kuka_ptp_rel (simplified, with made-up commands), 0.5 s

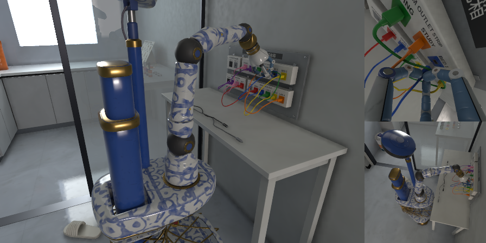R joints -13 0 5 86 -18 57 89, 563 95 224, 64 -6 -77, 29 -91 31, 8, tips 0 -15 132, 4 2 129, -13 10 133. Torso joints 262. Base. Camera -255 -726 443, 37 84 -39, 91 -41 -1

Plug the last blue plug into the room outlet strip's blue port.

PTP_REL {A1 0.20, A2 2.09, A3 -0.18, A4 -3.05, A5 0.34, A6 1.06, A7 -0.69}
GRIP(0.0)
SET_index({index_x -1.2, index_y -0.6, index_z -0.2})
SET_middle({middle_x 1.3, middle_y 2.1, middle_z -0.5})
